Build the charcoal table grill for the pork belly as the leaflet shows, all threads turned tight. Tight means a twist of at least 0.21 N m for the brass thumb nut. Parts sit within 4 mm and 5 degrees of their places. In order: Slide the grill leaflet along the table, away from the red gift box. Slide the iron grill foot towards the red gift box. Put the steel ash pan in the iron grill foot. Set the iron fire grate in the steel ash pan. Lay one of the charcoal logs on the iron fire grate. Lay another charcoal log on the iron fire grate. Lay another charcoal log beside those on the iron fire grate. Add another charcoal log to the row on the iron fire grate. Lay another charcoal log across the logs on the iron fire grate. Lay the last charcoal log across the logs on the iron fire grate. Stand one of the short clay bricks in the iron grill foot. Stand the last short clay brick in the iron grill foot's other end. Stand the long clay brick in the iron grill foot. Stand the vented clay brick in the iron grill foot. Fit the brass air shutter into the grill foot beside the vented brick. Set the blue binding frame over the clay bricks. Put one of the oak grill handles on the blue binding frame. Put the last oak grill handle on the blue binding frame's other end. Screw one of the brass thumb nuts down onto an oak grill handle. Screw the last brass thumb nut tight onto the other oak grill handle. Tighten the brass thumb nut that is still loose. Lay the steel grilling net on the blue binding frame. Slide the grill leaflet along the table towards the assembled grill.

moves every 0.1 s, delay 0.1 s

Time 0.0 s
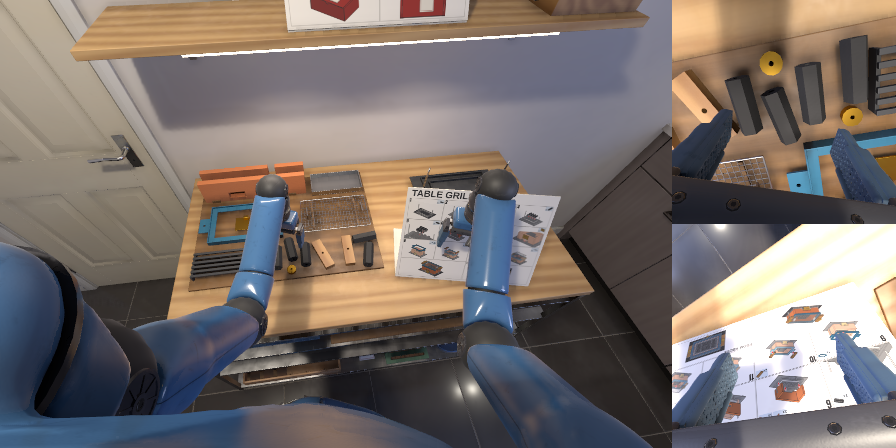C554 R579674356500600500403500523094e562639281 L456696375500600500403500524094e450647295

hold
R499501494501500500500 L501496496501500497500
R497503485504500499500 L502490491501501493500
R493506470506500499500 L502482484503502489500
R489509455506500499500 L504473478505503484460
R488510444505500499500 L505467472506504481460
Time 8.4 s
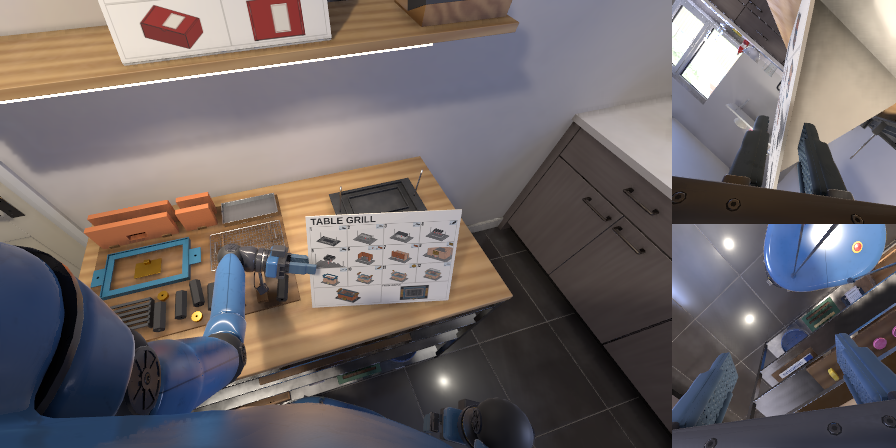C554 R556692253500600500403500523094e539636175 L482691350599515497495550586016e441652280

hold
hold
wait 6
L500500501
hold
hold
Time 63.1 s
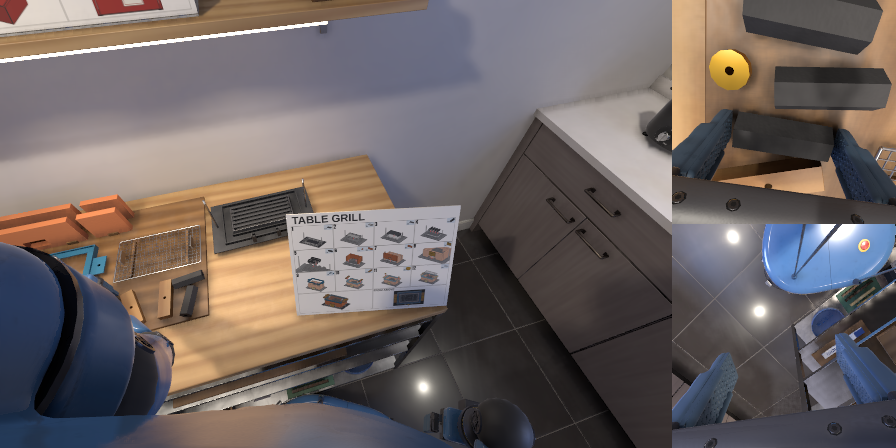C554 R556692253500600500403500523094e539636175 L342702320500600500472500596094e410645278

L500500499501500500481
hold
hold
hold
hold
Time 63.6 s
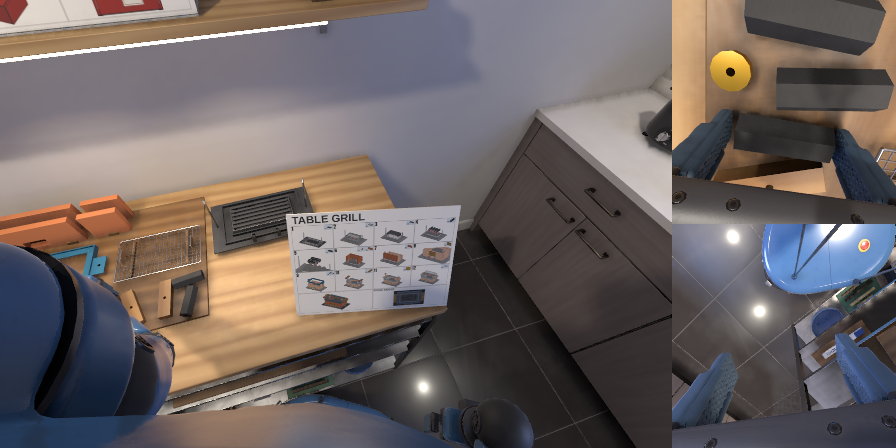C554 R556692253500600500403500523094e539636175 L342702320500600500472499596081e410645278

hold
hold
L500492500
L500482500500500500494
L500476501
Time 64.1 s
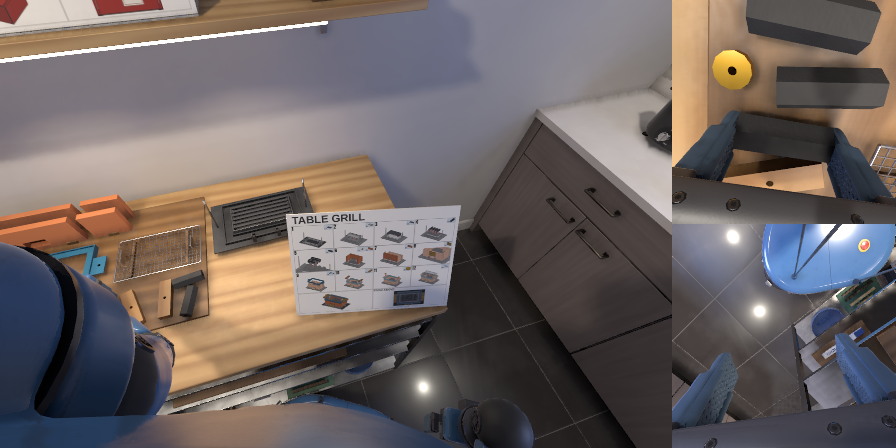C554 R556692253500600500403500523094e539636175 L342699320499600501472499596080e410645278

L501475500
L508478501
L516484502
L530489504
L545490506
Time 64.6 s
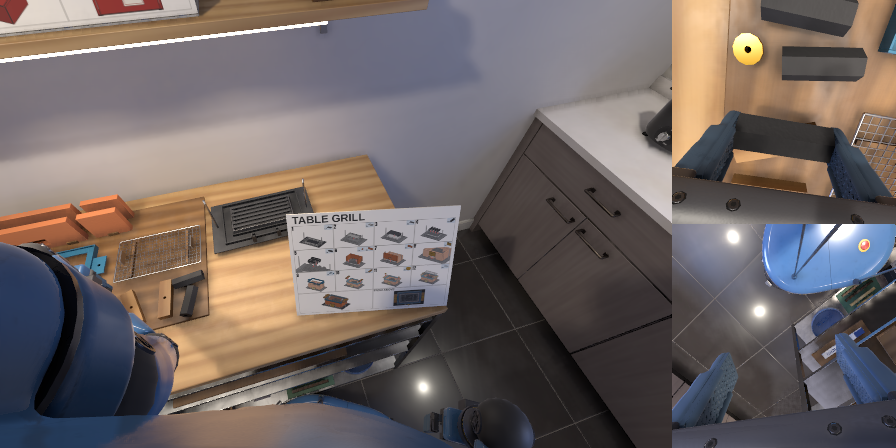C554 R556692253500600500403500523094e539636175 L349688321499600501472499596080e415647277

L552492507500500500500
L552494509500500501500
L553496512502500501500
L555496516503500502500
L555496521503499501500
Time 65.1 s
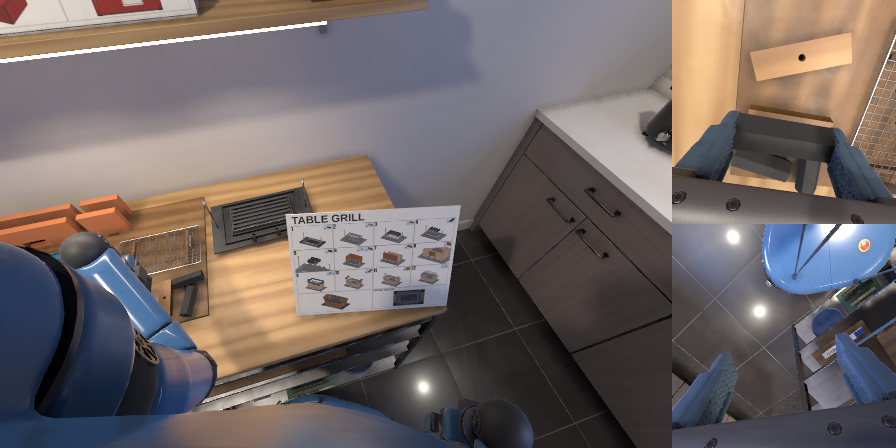C554 R556692253500600500403500523094e539636175 L378685327496600503472496596080e432653271

L555497526503500500500
L551497532
L547496539502500499500
L541496546501499498500
L535497550499499498500
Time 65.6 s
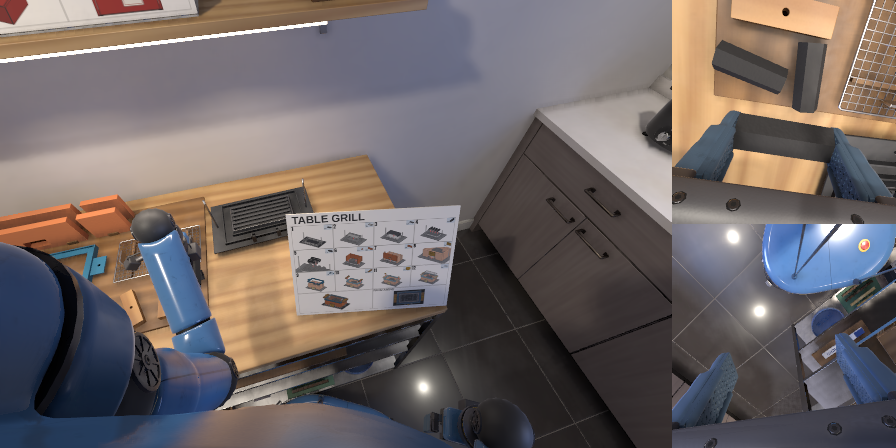C554 R556692253500600500403500523094e539636175 L405683346496600506471493596080e438654274

L528497554497500498500
L521497556495500497500
L515497557
L510497558499500499500
L507498557
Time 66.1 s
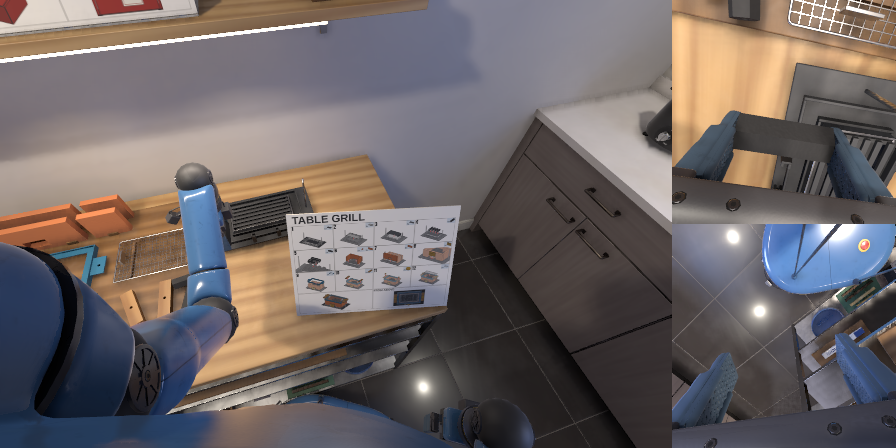C554 R556692253500600500403500523094e539636175 L416682375500600499471500596080e435643300

L505500555
L504503545501499500500
L503505533
L502508520
L500510509
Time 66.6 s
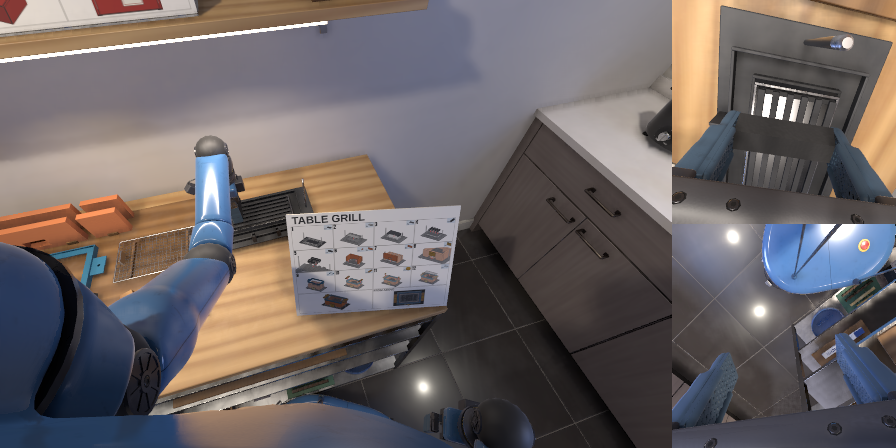C554 R556692253500600500403500523094e539636175 L419685396500600500470500595080e434630318

L499508503
hold
hold
L500504500
L500509500
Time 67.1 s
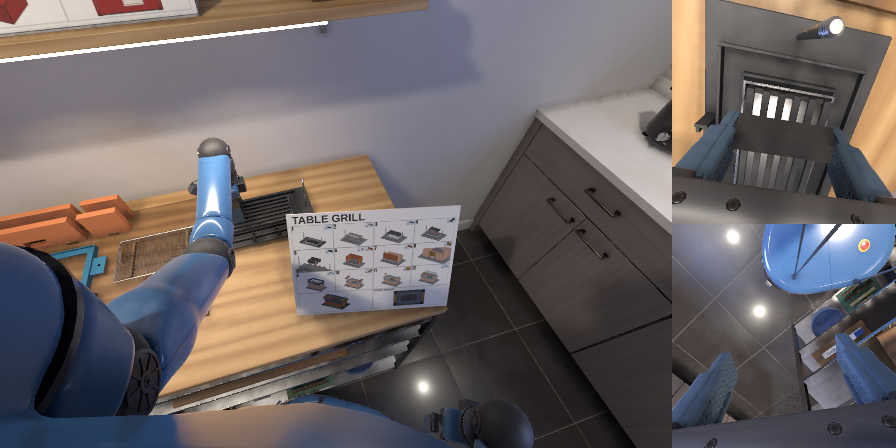C554 R556692253500600500403500523094e539636175 L418687397500600500470500595080e434629319

L499510500
L499509500
L500507500
L500505500
hold
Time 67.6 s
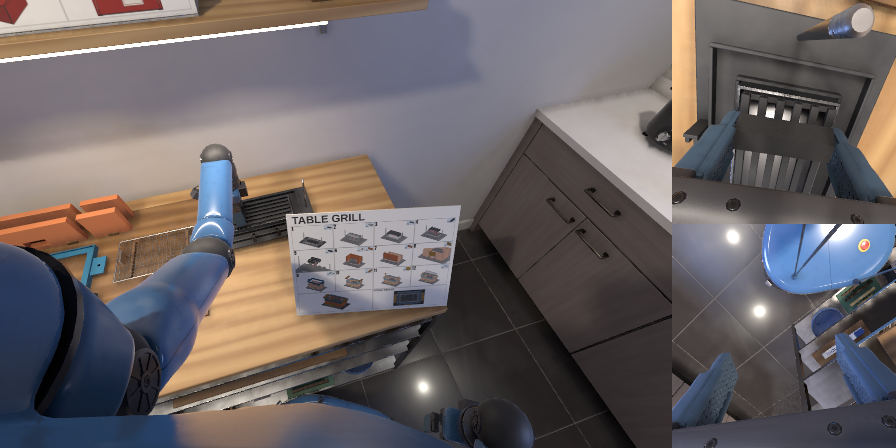C554 R556692253500600500403500523094e539636175 L418692398500600500470500595080e434629319

hold
hold
L500500501500500500500
hold
hold
hold
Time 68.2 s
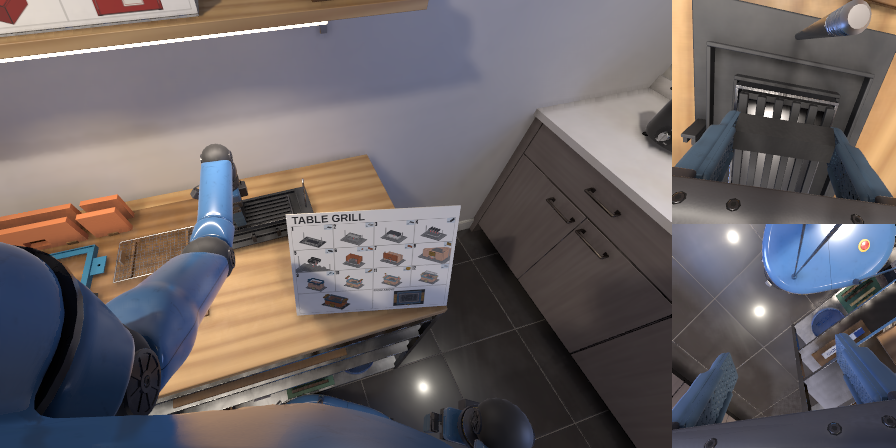C554 R556692253500600500403500523094e539636175 L418692398500600501470499595080e434629319

hold
L500500499500500500512
hold
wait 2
L500497500
L500488500
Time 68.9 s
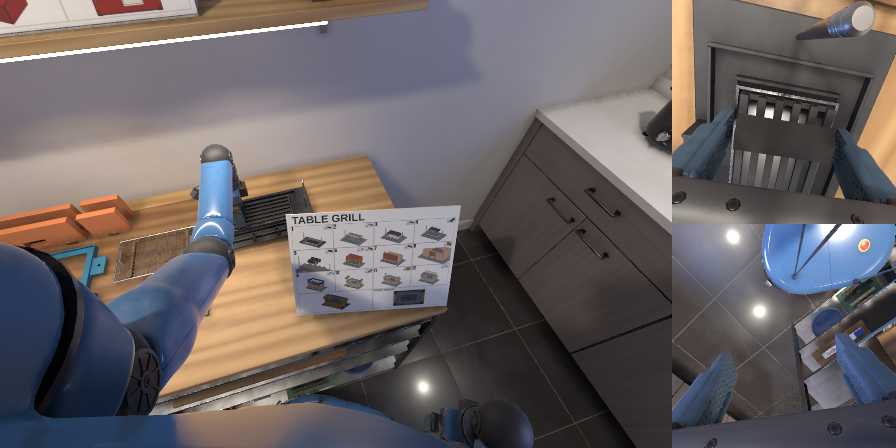C554 R556692253500600500403500523094e539636175 L418691398500600500470499595092e434629319

L499481499
L497480497
L490483495
L477488489499499500500
L464493483
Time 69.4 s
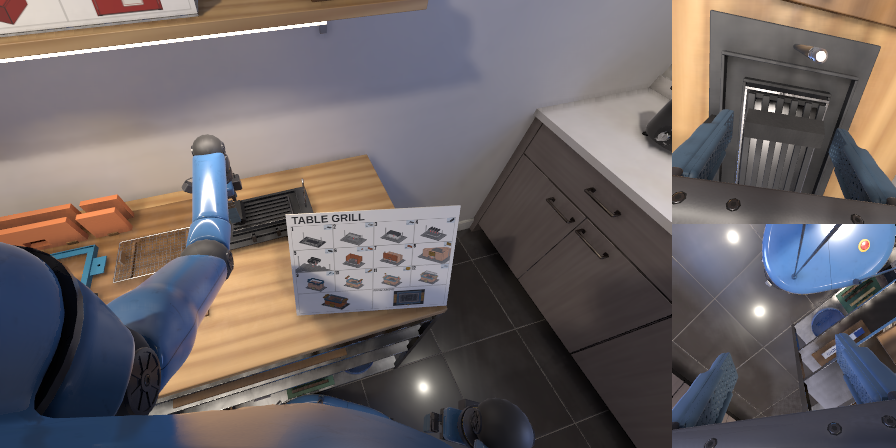C554 R556692253500600500403500523094e539636175 L413682395500600500470500595092e431630317

L451498478500498500500
L444500473500498500500
L442502471500498500500
L443503470500497500500
L445504467
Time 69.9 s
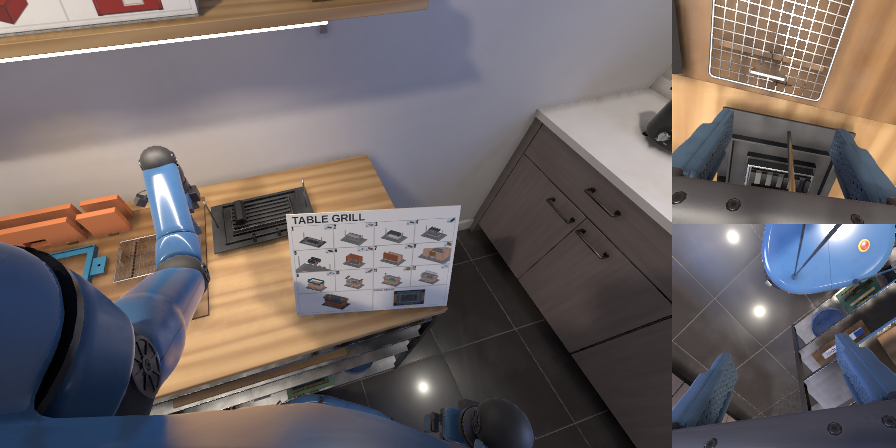C554 R556692253500600500403500523094e539636175 L384683381500600500466500594092e419633309

L447503464500498500500
L449503461500498500500
L451503458499497500500
L454504455499497501500
L457504452500498501500
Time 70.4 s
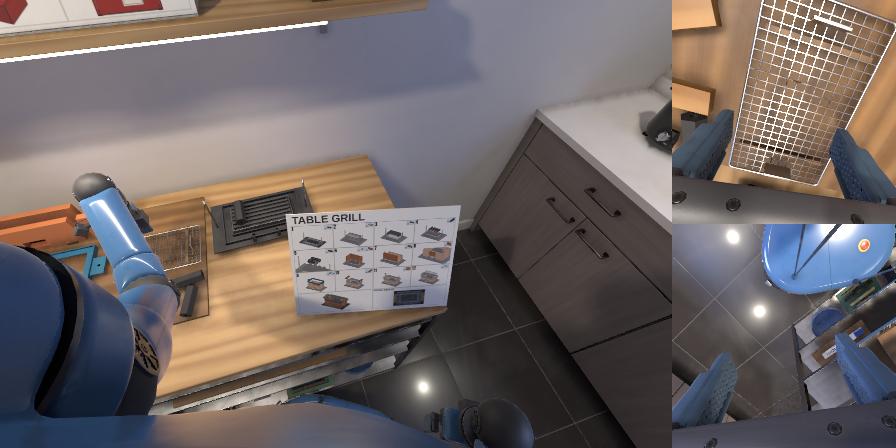C554 R556692253500600500403500523094e539636175 L356685358500600500462500592092e408635299

L460504450500498500500
L461503449500498500500
L463505450499498500500
L466507454499498501500
L472508462500498501500
